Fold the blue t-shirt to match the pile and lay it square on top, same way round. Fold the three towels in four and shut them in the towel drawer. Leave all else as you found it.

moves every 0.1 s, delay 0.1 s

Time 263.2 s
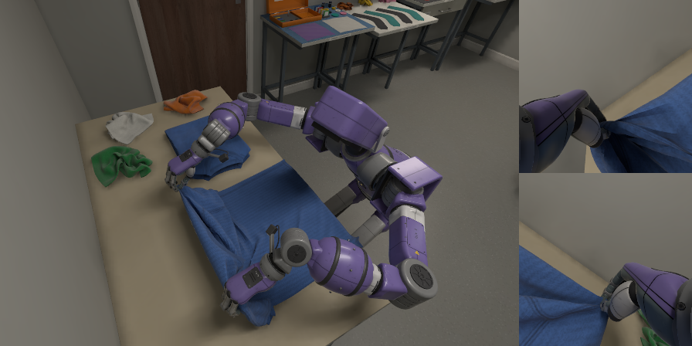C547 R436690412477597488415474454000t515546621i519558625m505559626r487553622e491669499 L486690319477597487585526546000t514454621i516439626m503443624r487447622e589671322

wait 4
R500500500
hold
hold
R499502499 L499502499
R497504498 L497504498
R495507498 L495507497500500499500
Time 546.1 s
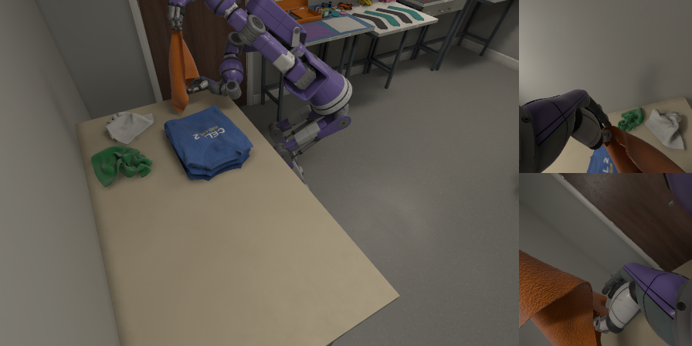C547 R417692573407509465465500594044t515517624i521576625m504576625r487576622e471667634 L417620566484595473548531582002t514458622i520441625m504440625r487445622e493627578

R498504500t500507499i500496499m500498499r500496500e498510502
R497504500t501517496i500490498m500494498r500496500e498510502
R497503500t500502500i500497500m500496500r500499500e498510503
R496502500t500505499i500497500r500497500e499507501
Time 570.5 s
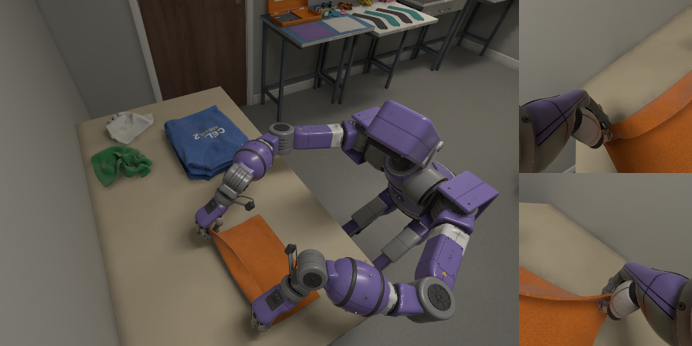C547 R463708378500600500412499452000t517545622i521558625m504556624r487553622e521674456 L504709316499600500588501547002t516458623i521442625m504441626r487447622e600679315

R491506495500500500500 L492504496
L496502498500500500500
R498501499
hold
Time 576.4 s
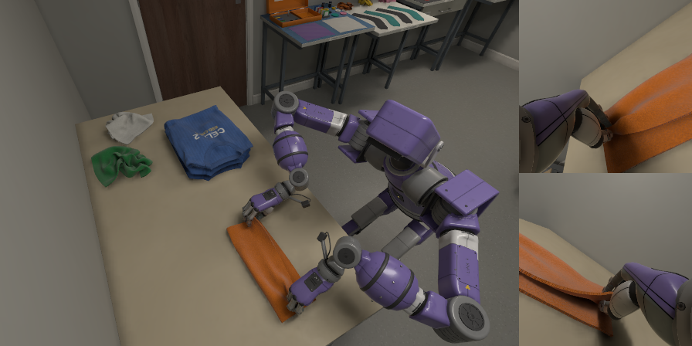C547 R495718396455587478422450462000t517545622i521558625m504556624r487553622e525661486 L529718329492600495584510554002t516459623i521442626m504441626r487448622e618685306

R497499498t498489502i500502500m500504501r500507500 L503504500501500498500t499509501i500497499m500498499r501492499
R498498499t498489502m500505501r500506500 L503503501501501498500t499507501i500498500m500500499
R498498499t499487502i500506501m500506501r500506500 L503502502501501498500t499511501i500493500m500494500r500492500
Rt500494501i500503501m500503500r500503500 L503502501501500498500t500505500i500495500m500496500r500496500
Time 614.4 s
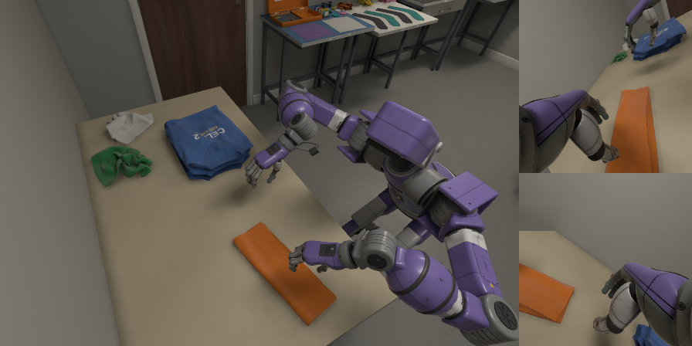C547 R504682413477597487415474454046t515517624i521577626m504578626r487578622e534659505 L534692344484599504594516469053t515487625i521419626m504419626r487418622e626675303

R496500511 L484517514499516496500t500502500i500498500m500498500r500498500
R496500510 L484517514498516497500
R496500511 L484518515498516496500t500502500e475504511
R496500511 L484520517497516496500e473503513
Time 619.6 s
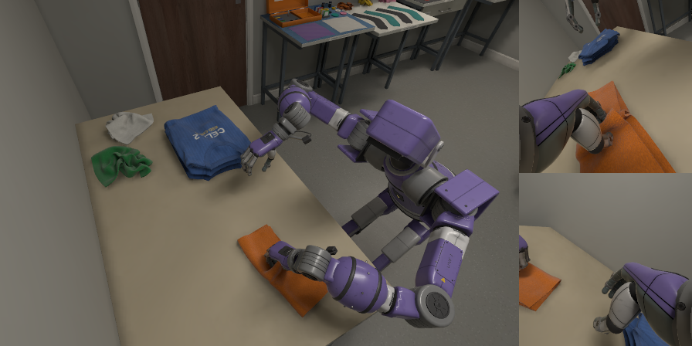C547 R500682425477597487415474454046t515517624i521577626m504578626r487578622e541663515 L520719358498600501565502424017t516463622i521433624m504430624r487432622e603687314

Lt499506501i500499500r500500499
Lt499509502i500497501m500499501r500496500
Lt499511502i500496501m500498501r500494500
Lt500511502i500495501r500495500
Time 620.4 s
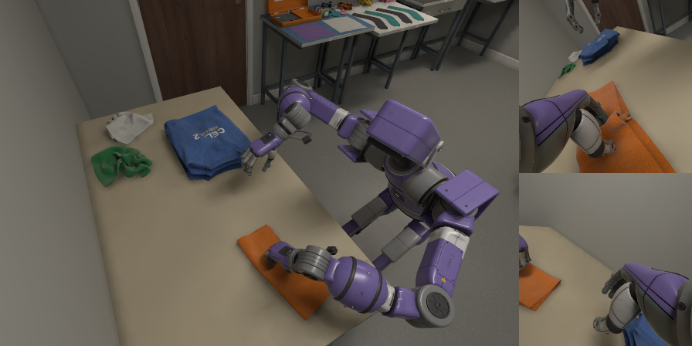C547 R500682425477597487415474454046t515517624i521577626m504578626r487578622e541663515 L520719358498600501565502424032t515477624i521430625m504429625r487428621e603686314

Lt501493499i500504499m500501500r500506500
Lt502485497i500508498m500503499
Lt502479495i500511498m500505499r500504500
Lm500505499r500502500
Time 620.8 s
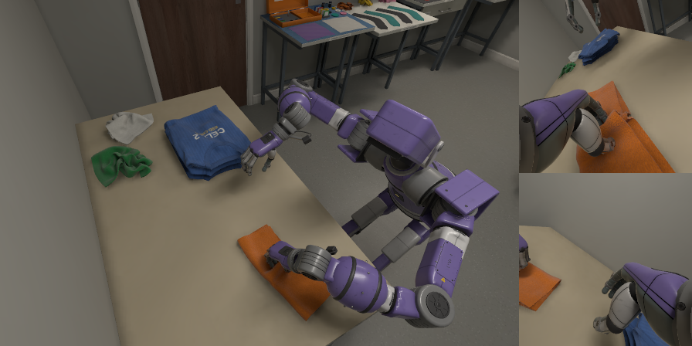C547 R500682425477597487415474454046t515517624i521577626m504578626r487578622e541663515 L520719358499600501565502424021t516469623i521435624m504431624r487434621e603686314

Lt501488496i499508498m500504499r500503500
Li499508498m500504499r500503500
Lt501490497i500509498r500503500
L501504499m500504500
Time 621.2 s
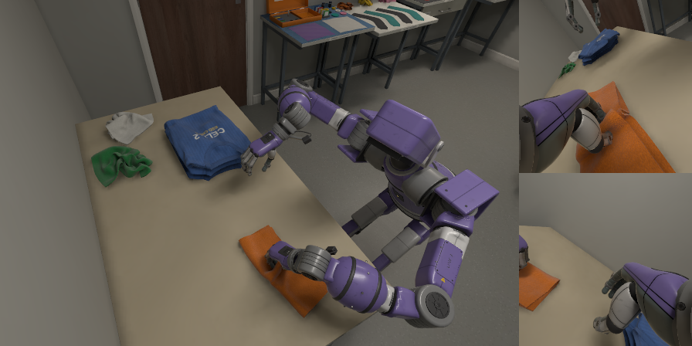C547 R500682425477597487415474454046t515517624i521577626m504578626r487578622e541663515 L520719358498600501565502424010t516462621i521438624m504435624r487437621e603687314

Lt501492498i500507498r500502500
Lt501491497i499508498m500504500r500502500
Lt501489496i499509497m500504499r500503500
Lt501488496i500510497m500504499
L500505499t501487496i500510497m500504499
Lt501487495m500505499
Li499511497
L500504499t501487495r500502500
hold
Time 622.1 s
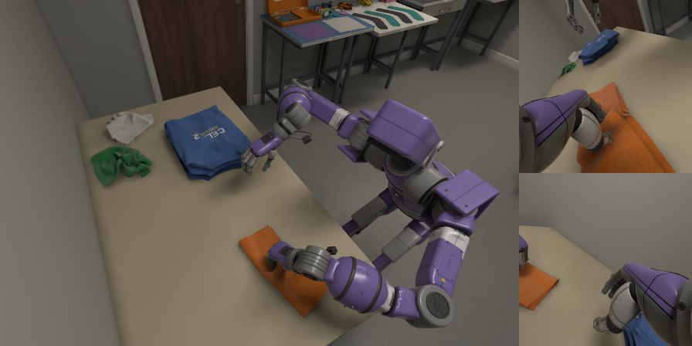C547 R500682425477597487415474454046t515517624i521577626m504578626r487578622e541663515 L520719358498600502565502424008t516461622i521439625m504437624r487441622e603687314

Lt501486495i500511497m501505499
hold
Li500512496r500502500
Lt501485494m500506498
hold
L501504499
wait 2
L500500500500500500500
hold
L501499499500500499500
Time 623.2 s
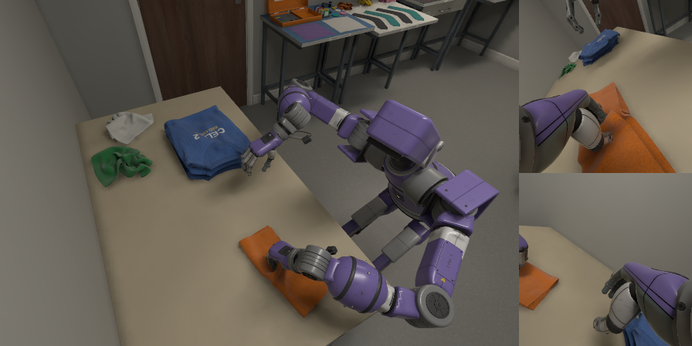C547 R500682425477597487415474454046t515517624i521577626m504578626r487578622e541663515 L520719358498600502565502424007t516462623i521440625m504438625r487443622e603687314

L501497499t501484494i499512496
L500495500
L500494500
L500495500r500502500
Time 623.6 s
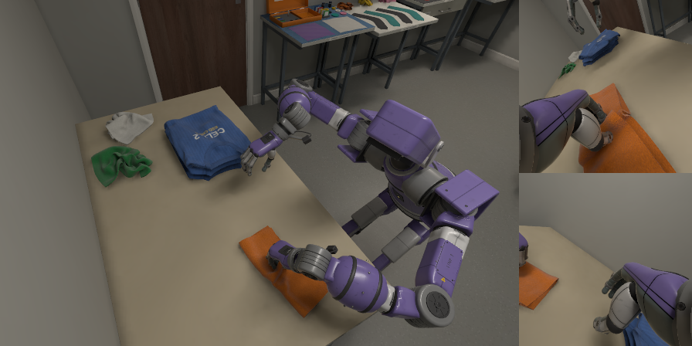C547 R500682425477597487415474454046t515517624i521577626m504578626r487578622e541663515 L520718358499600502565502424007t516461623i521440625m504439625r487443622e602686314

L500497500
hold
hold
L500495500
L500491500
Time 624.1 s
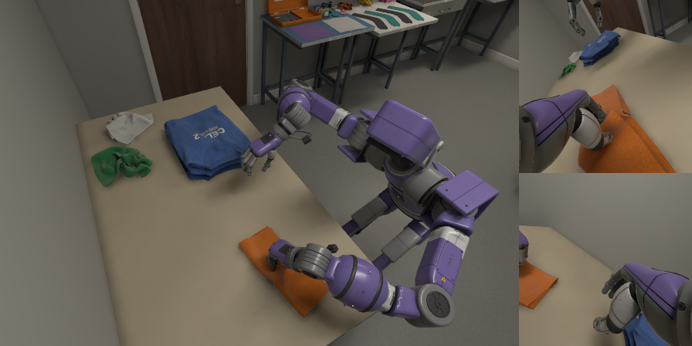C547 R500682425477597487415474454046t515517624i521577626m504578626r487578622e541663515 L520717358499600502565502424007t516461623i521440625m504439625r487444622e602685314

L500486500
L500482500
L500476500
L500471500
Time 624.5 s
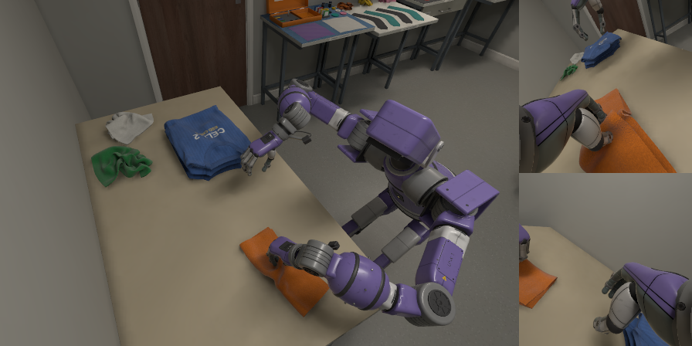C547 R500682425477597487415474454046t515517624i521577626m504578626r487578622e541663515 L521712358499600502565502424007t516461623i521440625m504439625r487444622e602683314

L500470500
L500469500e496481502
L500470500499499500500
L500468500499498500500
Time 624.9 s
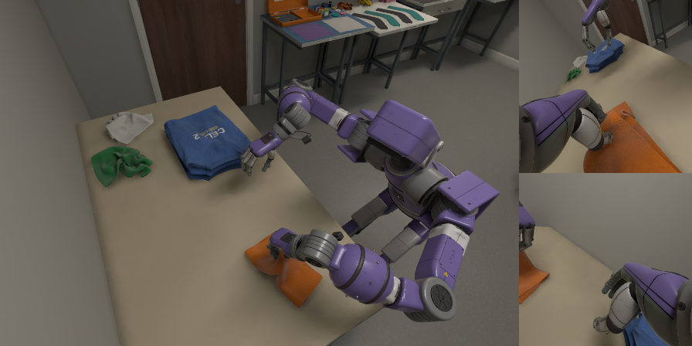C547 R500682425477597487415474454046t515517624i521577626m504578626r487578622e541663515 L520701358499600502565502424007t516461623i521440625m504439625r487444622e600677315

L500469501
L500469502500498500500
L500470502500497499500
L500472502499495499500
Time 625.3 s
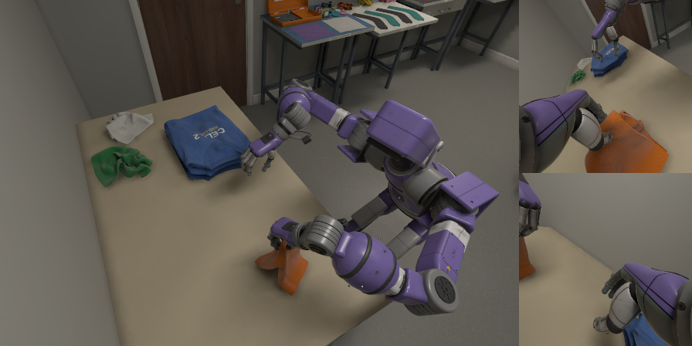C547 R500682425477597487415474454046t515517624i521577626m504578626r487578622e541663515 L520687358499600501566501425007t516461623i521440625m504439625r487444622e598670317

L501480502499491500500
L501488501500486500500
L501492501500484500500m500506498e508491496
L501493502500484500500i500512496e507489497
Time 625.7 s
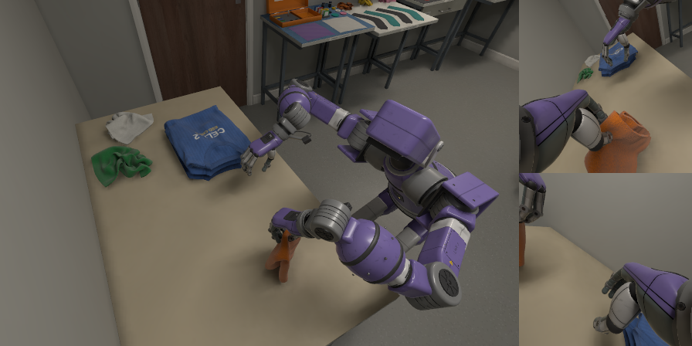C547 R500682425477597487415474454046t515517624i521577626m504578626r487578622e541663515 L521678359500600500575500434007t515462623i521440625m504438625r487444622e598664318

L501493502500483500500e508489497
L502494501500483500500t503483494i499512496
L502494501500483501500
L502495502500484500500i499512496
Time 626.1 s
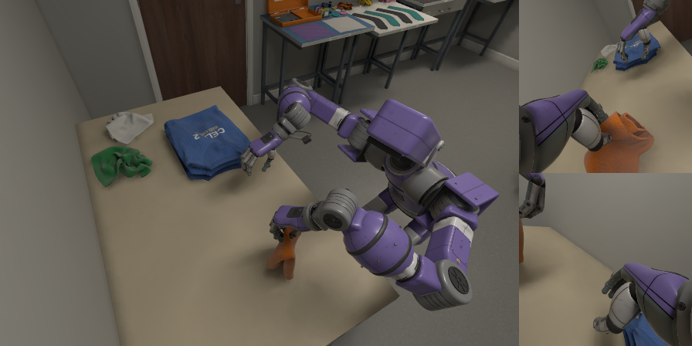C547 R500682425477597487415474454046t515517624i521577626m504578626r487578622e541663515 L521675359500600500589500454007t513462623i521441625m504439625r487444622e601660316

L502495502500483500500m501507498r500502499
L502495502500483500500t505482493
L502496502500484500500i499512495
L502496502500484500500m500507497
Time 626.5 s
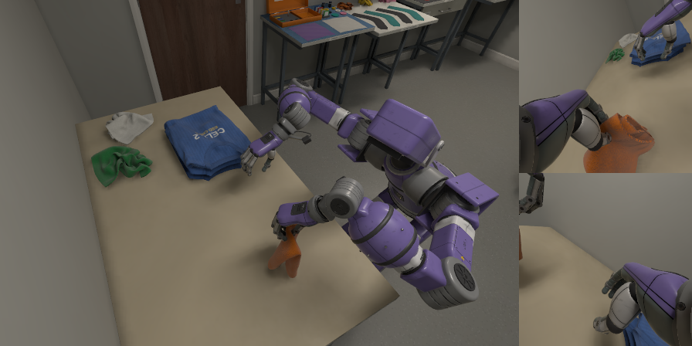C547 R500682425477597487415474454046t515517624i521577626m504578626r487578622e541663515 L522673360500600500597500476007t512462623i521442625m504439625r487445622e602657316

L503496503500484500500i499512496
L503497503500483500500
L503497503500484500500
L503497503499484500500t506481493r501502500e500488505
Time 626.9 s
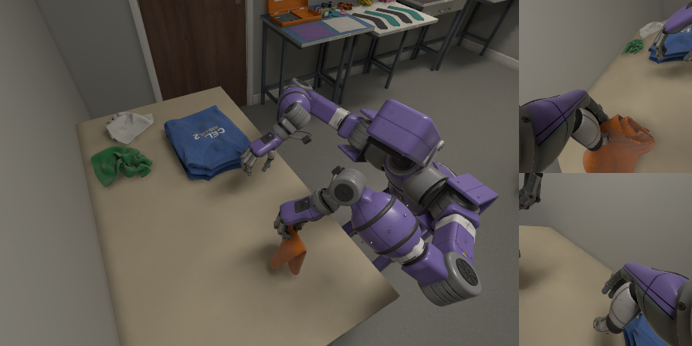C547 R500682425477597487415474454046t515517624i521577626m504578626r487578622e541663515 L523672361500600500600500499006t511462623i521442625m504439625r487445622e602654318

L504497503499483500500
L504498503500483500500
L504498503500483500500i499512496m500508497
L503499502500484500500
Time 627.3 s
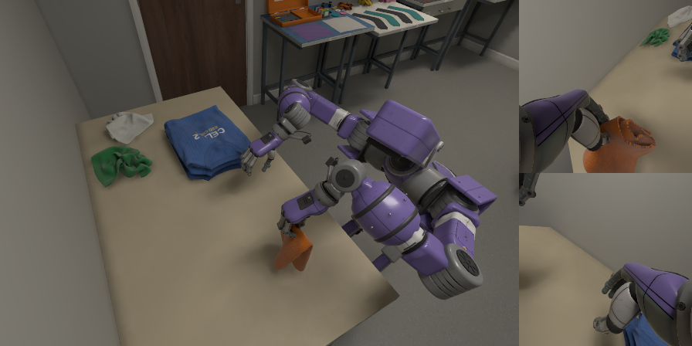C547 R500682425477597487415474454046t515517624i521577626m504578626r487578622e541664515 L525671362500600500597500522006t509462623i521443625m504439625r488445622e601649320

L503499502500486500500
L503500502500488500500
L502500502500491500500r500502499
L501500502499493500500t508480492
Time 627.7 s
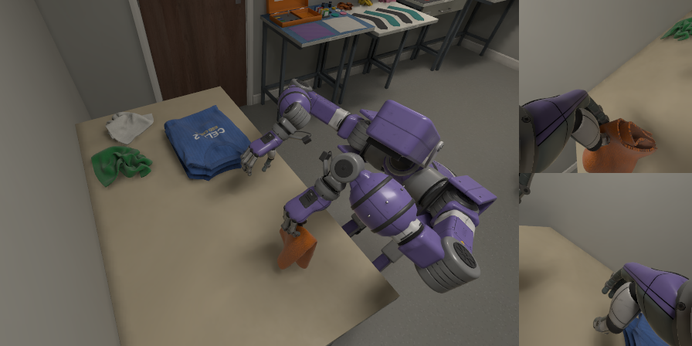C547 R500682425477597487415474454046t515517624i521577626m504578626r487578622e541663515 L526671363500600500591500542005t508462623i521444625m504440625r488445622e600647322

hold
Lt509480493
hold
hold
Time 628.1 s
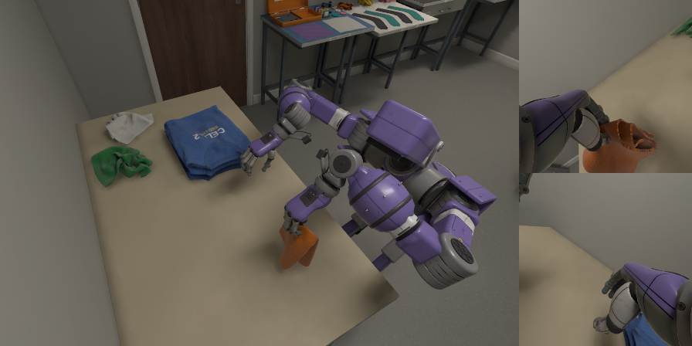C547 R500682425477597487415474454046t515517624i521577626m504578626r487578622e541664515 L526671363500600499588501547005t508462623i521445625m504440625r487446622e599646324

Lm501508497
hold
Lt509479493r500502500
hold
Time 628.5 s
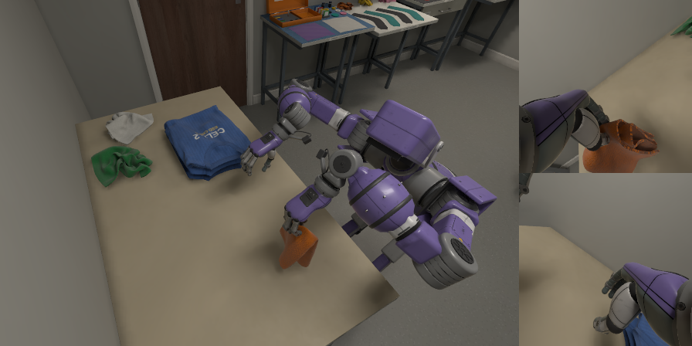C547 R500682425477597487415474454046t515517624i521577626m504578626r487578622e541664515 L526671363500600499588501547005t508462623i521445625m504440626r487446622e599646324

Li499511496
Lt509479492i499512495
Lm500509496r500502499
hold
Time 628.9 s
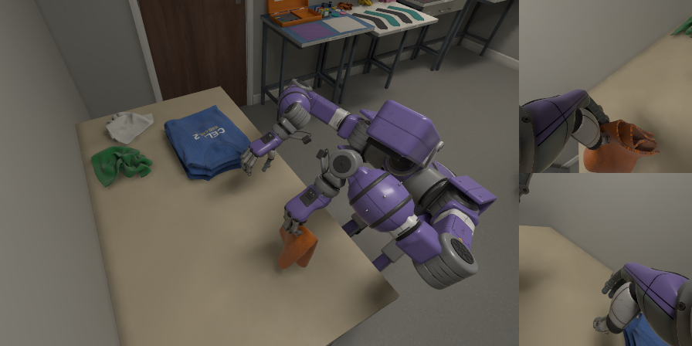C547 R500682425477597487415474454046t515517624i521577626m504578626r487578622e541664515 L526671363500600499588500547005t508462624i521444625m504439626r487447622e599646324

hold
hold
hold
hold
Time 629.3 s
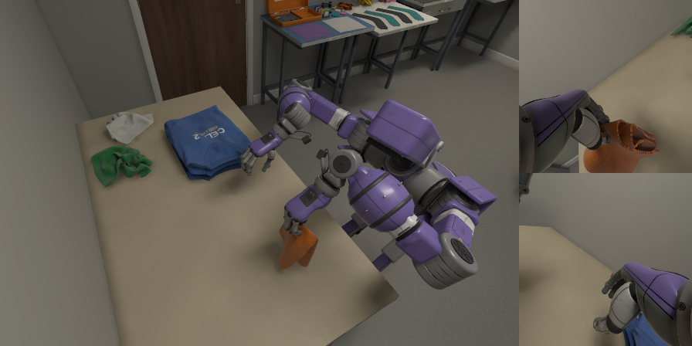C547 R500682425477597487415474454046t515517624i521577626m504578626r487578622e541664515 L526671363500600499588500547005t508462624i522445625m504439626r487447622e599646324

hold
hold
hold
hold
hold
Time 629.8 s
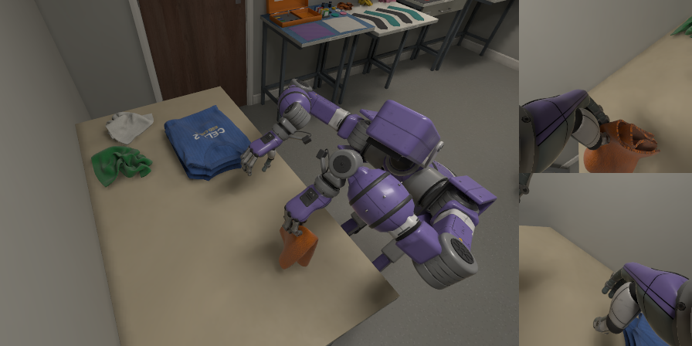C547 R500682425477597487415474454046t515517624i521577626m504578626r487578622e541664515 L526671363500600499588500547005t508462624i522445625m504439626r487447622e599646324

hold
B499498500
B497494500
B494490500
B491487500
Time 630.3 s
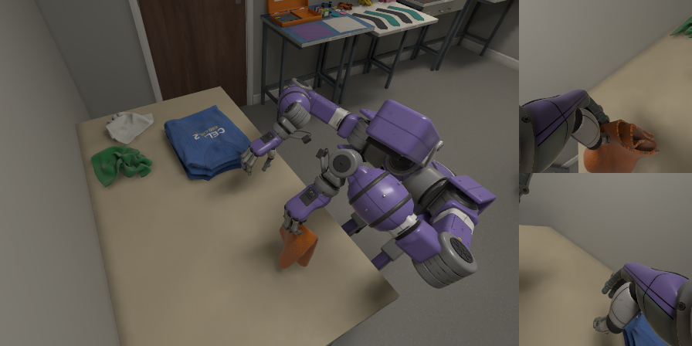C547 R500682426477597487415474454046t515517624i521577626m504578626r487578622e541664516 L526671365500600499588500547005t508462624i522445625m504439626r487447622e599646325

L501499501 B489484500
B488480500
B486477500
B484474500
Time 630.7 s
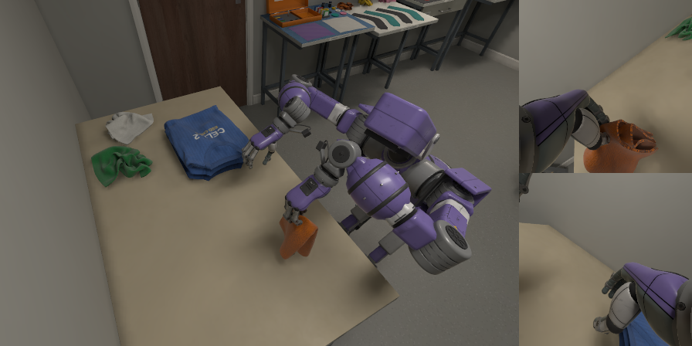C547 R501682433477597487415474454046t515517624i521577626m504578626r487578622e541663523 L527671372500600499588500547005t508462624i522445625m504439626r487447622e599646332

B482471500
B480469500
B479467500
B478464500
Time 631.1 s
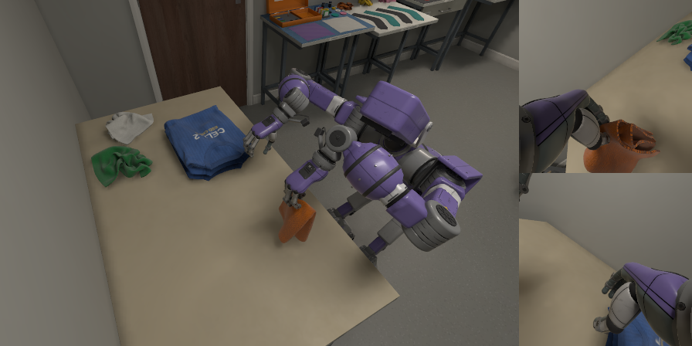C547 R501682449477597487415474454046t515517624i521577626m504578626r487578622e542663537 L528671387500600499588500547005t508462624i522445625m504439626r487447622e600646346

B477463500
B476461500
B475460500
B474459500
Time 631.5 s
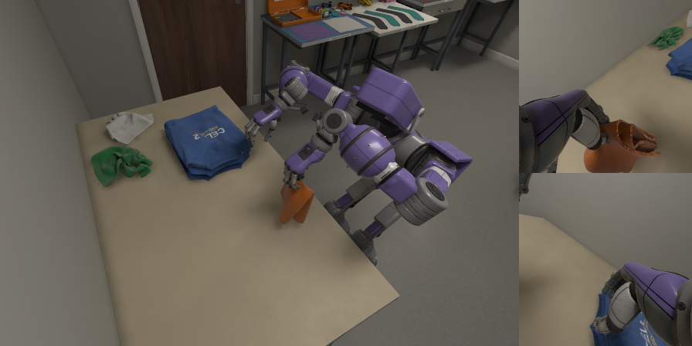C547 R502682467477597487415474454046t515517624i521577626m504578626r487578622e543664555 L529671405500600499588500547005t508462624i522445625m504439626r487447622e601646363

B474459499
B474459499
B475459500
B475459500
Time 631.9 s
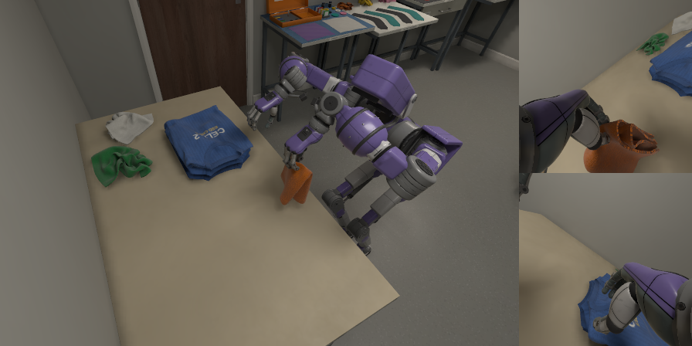C547 R504682487477597487415474454046t515517624i521577626m504578626r487578622e545664575 L530671426500600499588500547005t508462624i522445625m504439626r487447622e602646383

B475460500
B476462500
B476463500
B477464500
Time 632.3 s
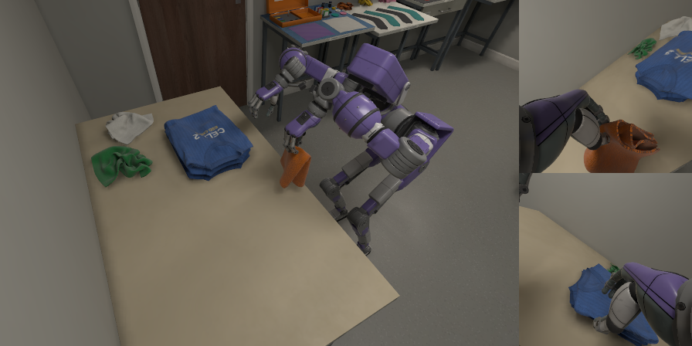C547 R505682506477597487415474454046t515517624i521577626m504578626r487578622e546664594 L532671445500600499588500547005t508462624i522445625m504439626r487447622e604646403

B479467500
B481468500
B483471500
B484474500
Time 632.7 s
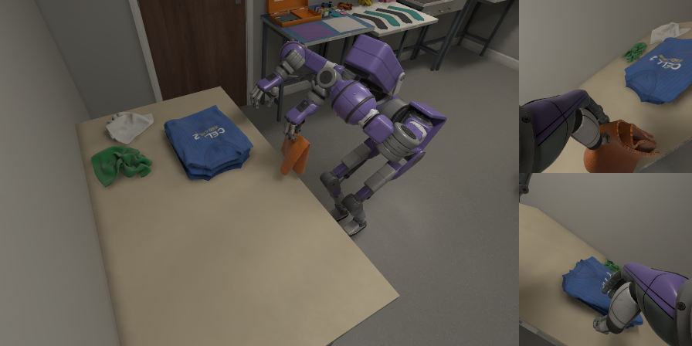C547 R506682521477597487415474454046t515517624i521577626m504578626r487578622e547664611 L533671459500600499588501547005t508462624i522445625m504439626r487447622e605646419

L500500499501500500500 B486478500
B487480500
L500500500 B489483500
B492487500
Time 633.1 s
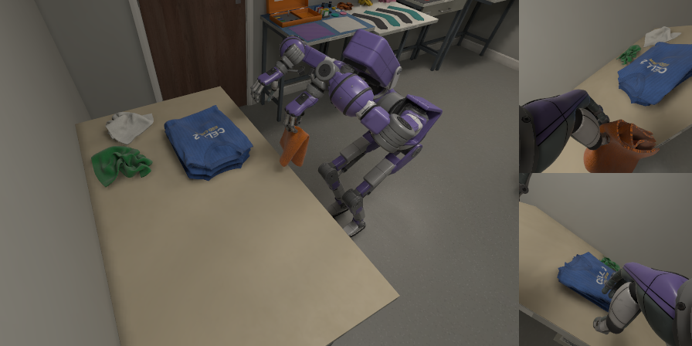C547 R507682533477597487415474454046t515517624i521577626m504578626r487578622e548664622 L533671472500600500588500547005t508462624i522445625m504439626r487448622e606646431

B494491500
B497494500
hold
hold
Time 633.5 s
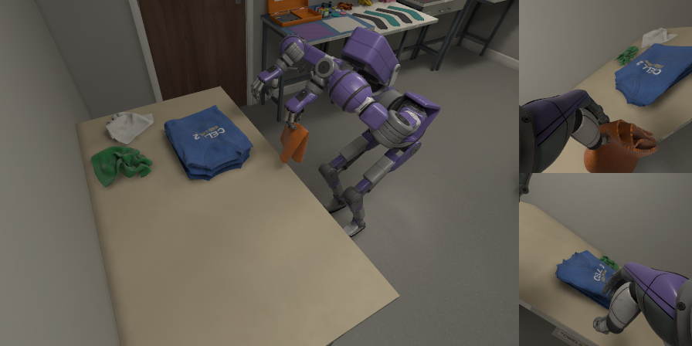C547 R507682537477597487415474454046t515517624i521577626m504578626r487578622e548664627 L534671476500600500588500547005t508462624i522445625m504439626r487448622e606646436

hold
hold
hold
hold
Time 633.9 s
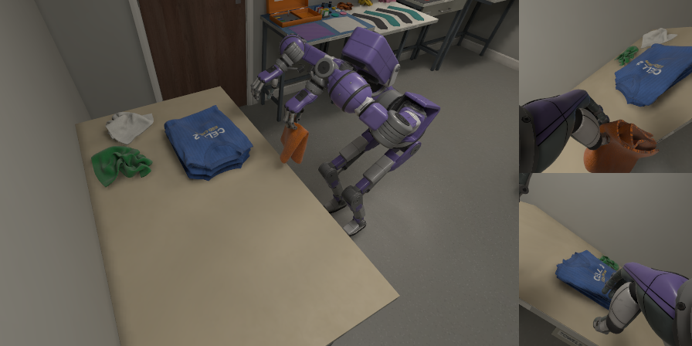C547 R507682537477597487415474454046t515517624i521577626m504578626r487578622e548664627 L533671476500600500588500547005t508462624i522445625m504439626r487448622e606646436

hold
hold
hold
hold
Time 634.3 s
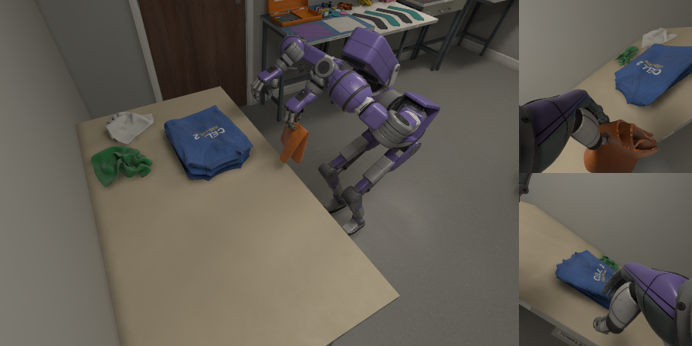C547 R507682537477597487415474454046t515517624i521577626m504578626r487578622e548664627 L533671476500600500588500547005t508462624i522445625m504439626r487448622e606646436

hold
hold
hold
hold
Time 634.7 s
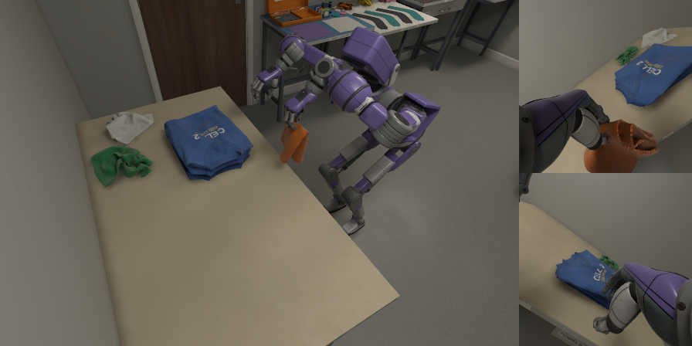C547 R507682537477597487415474454046t515517624i521577626m504578626r487578622e548664627 L533671476500600500588500547005t508462624i522445625m504439626r487448622e606646436

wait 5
L503501500
L506502499
L510503498501500499500
L513505498501500498500
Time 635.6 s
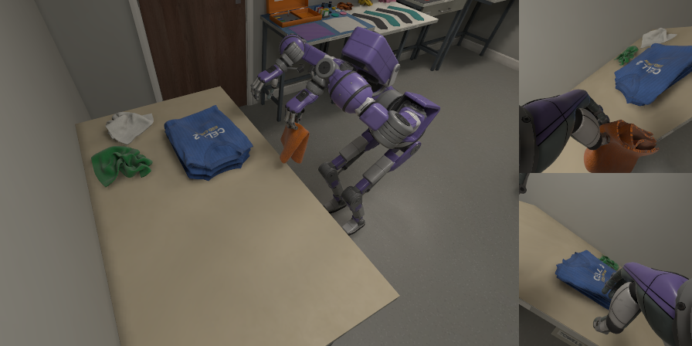C547 R507682537477597487415474454046t515517624i521577626m504578626r487578622e548664627 L534671476500600500588500547005t508462624i522445625m504439626r487448622e606646435

L517508498501500498500
L519511497501499497500
L519513497502499497500
L518515497502500497500m500509497
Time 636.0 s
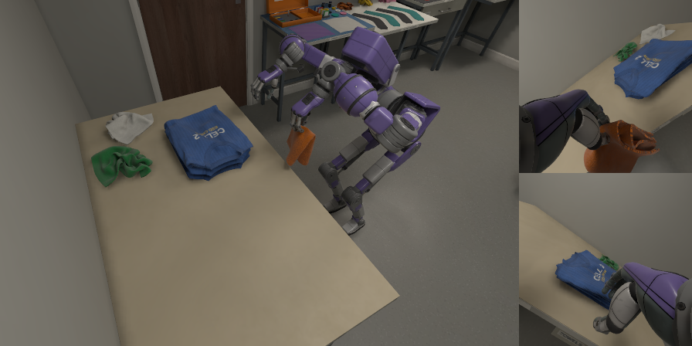C547 R507682537477597487415474454046t515517624i521577626m504578626r487578622e548664627 L540674475502600501588498547005t508462624i522445625m504439626r487448622e610648432

L516517497501500497500
L513519497501500497500
L510521497
L508521497501500498500
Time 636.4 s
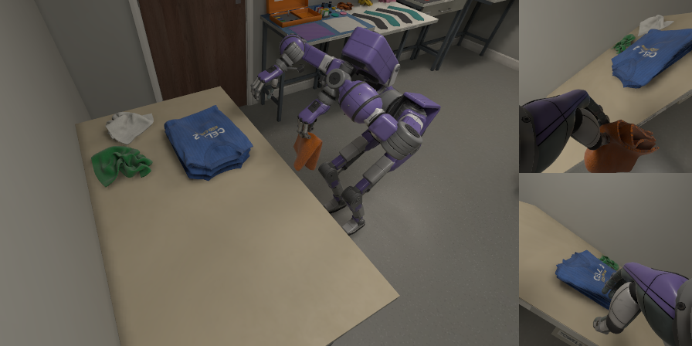C547 R507682537477597487415474454046t515517624i521577626m504578626r487578622e548664627 L548681474506600503588493547005t508462624i522445625m504440626r487448622e613652428

L507522498501500498500e506508494
L504522497501499498500
L495516494501499498500
L486510491501500498500
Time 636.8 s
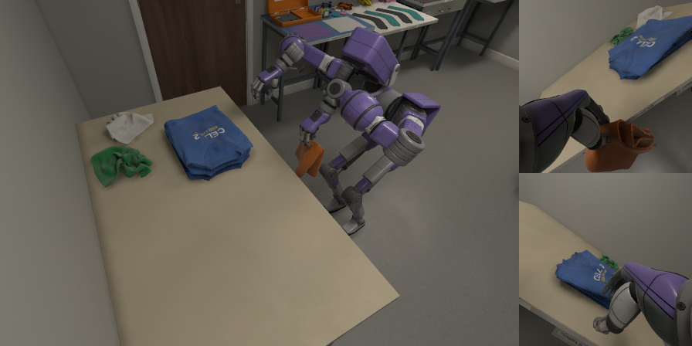C547 R507682537477597487415474454046t515517624i521577626m504578626r487578622e548664627 L551690473509600505588490547005t508462624i522445625m504440626r487448622e616656425

L480506489
L479503489
L479502489500500500500
L479502489501500499500
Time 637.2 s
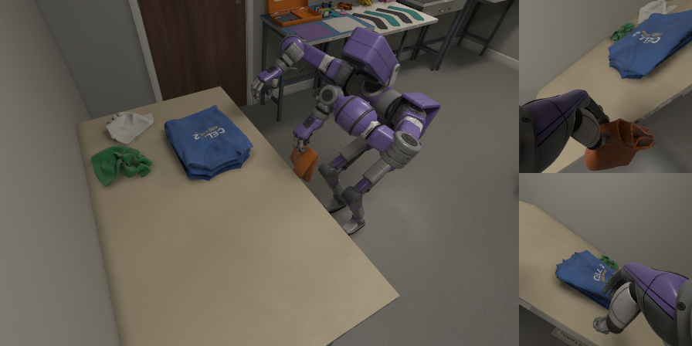C547 R507682537477597487415474454046t515517624i521577626m504578626r487578622e548664627 L545693469511599505587488547005t508462624i522445625m504440626r487448622e613659426

L479502488
L479502488
L479503489500500500500e492499505
L479504489500500499500
